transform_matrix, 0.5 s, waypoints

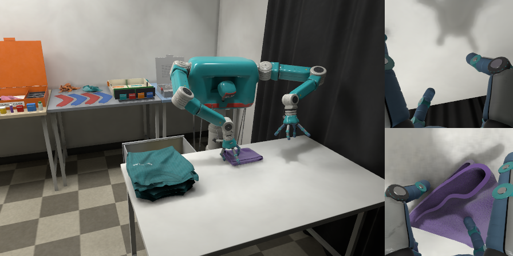R 357 -1 823, -5 21 -98, -23 95 21, 73, tips 0 -43 123, 90 0 114, 0 43 123, -92 0 112. L 393 341 954, 30 6 -95, -64 75 -15, 69, tips 0 41 123, 96 0 108, 0 -41 123, -97 0 108. Base. Camera 1773 -472 1615, -91 15 -39, 15 99 3
right matrix: -0.971 -0.233 -0.048 0.357 -0.238 0.949 0.206 -0.001 -0.002 0.211 -0.977 0.823; gripper: 0.073; thumb: 0.000 -0.043 0.123; index: 0.090 0.000 0.114; middle: 0.000 0.043 0.123; ring: -0.092 0.000 0.112
left matrix: -0.707 -0.642 0.297 0.393 -0.657 0.752 0.060 0.341 -0.262 -0.152 -0.953 0.954; gripper: 0.069; thumb: 0.000 0.041 0.123; index: 0.096 0.000 0.108; middle: 0.000 -0.041 0.123; ring: -0.097 0.000 0.108
base: 0.000 0.000 0.000

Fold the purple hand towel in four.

right matrix: -0.971 -0.233 -0.048 0.357 -0.238 0.949 0.206 -0.001 -0.002 0.211 -0.977 0.818; gripper: 0.066; thumb: 0.000 -0.038 0.122; index: 0.095 0.000 0.110; middle: 0.000 0.036 0.122; ring: -0.096 0.000 0.108
left ring: -0.096 0.000 0.108
